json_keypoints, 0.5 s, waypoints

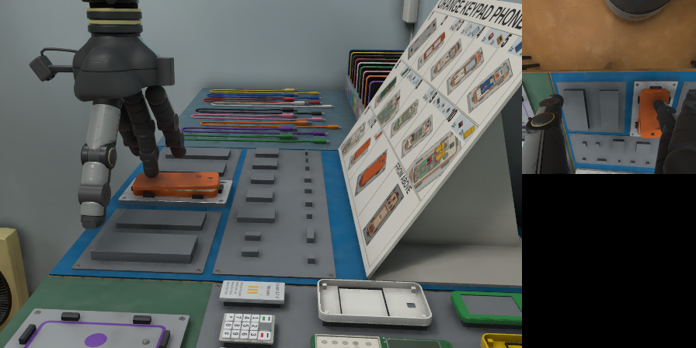R 657 -181 51, 0 -7 -100, 7 100 -7, 152, tips 0 -92 176, 30 125 157, 0 91 178, -30 124 157. Camera 866 -776 293, -7 93 -35, 100 7 0
{"arm": {"points": [657.3, -173.0, 170.3, 651.7, -267.1, 56.6, 663.2, -95.6, 44.6], "thumb": [0.0, -92.5, 176.1], "index": [30.3, 124.7, 157.1], "middle": [0.0, 90.5, 177.9], "ring": [-30.3, 124.3, 157.2]}}

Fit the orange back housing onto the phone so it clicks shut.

{"arm": {"points": [657.3, -172.7, 198.7, 651.9, -266.8, 85.0, 663.1, -95.3, 73.0], "thumb": [0.0, -92.3, 176.2], "index": [30.3, 124.6, 157.2], "middle": [0.0, 90.7, 178.2], "ring": [-30.3, 123.4, 157.5]}}
